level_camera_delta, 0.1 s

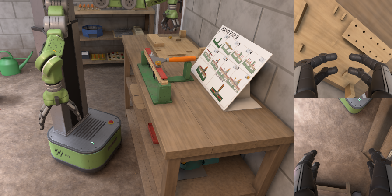R -335 612 774, 0 100 0, 90 0 43, 126, tips 18 -74 147, 18 74 147, -18 74 147, -18 -74 147. L 180 486 1659, 0 100 -1, -73 0 68, 25, tips 18 20 131, 18 -20 130, -18 -20 131, -18 20 131. Base. Camera 1399, 2 54 84, 100 -4 0

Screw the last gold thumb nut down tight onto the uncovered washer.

R500500501500500500500i500500500m500500500r500500500 L510510556501470500501t500501500i500499500m500500500r500500500 B500500500
